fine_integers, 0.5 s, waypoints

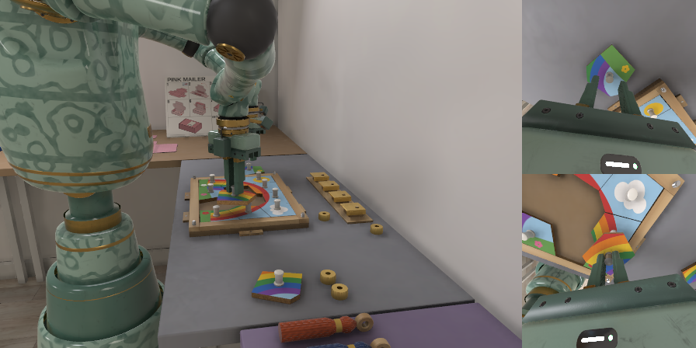R 331 -112 84, -1 -1 -100, 65 -76 0, 14. L 408 266 57, 0 -1 -100, 54 -84 1, 36. Base. Camera 266 -912 357, 15 95 -29, 99 -16 -1
33104,-11193,8354,29397,10920,-156,1367,40807,26566,5721,30047,8803,-76,3568,0,0,0

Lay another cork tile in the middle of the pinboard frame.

36168,-5611,8375,31236,-2386,-146,0,40814,26505,5717,30081,8740,-67,3568,-2,1,0
